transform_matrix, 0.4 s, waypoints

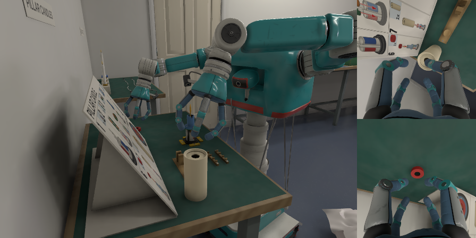R 588 -184 66, 39 7 -92, 46 85 26, 48, tips 0 -31 123, 30 0 123, 0 31 123, -31 0 123. L 653 295 175, 45 1 -89, -61 -73 -32, 49, tips 0 31 123, 31 0 123, 0 -31 123, -30 0 123. Camera 941 646 366, -54 -77 -34, -82 58 -3
right matrix: -0.798 0.457 0.393 0.588 0.523 0.849 0.074 -0.184 -0.300 0.264 -0.917 0.066; gripper: 0.048; thumb: 0.000 -0.031 0.123; index: 0.030 0.000 0.123; middle: 0.000 0.031 0.123; ring: -0.031 0.000 0.123
left matrix: 0.653 -0.608 0.452 0.653 -0.687 -0.727 0.013 0.295 0.320 -0.319 -0.892 0.175; gripper: 0.049; thumb: 0.000 0.031 0.123; index: 0.031 0.000 0.123; middle: 0.000 -0.031 0.123; ring: -0.030 0.000 0.123

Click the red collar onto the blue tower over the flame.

right matrix: -0.852 0.512 0.110 0.589 0.517 0.856 0.018 -0.183 -0.085 0.072 -0.994 0.037; thumb: 0.000 -0.030 0.123; index: 0.031 0.000 0.123
left matrix: 0.653 -0.608 0.452 0.653 -0.686 -0.727 0.014 0.295 0.320 -0.319 -0.892 0.175; index: 0.030 0.000 0.123; middle: 0.000 -0.030 0.123; ring: -0.031 0.000 0.123
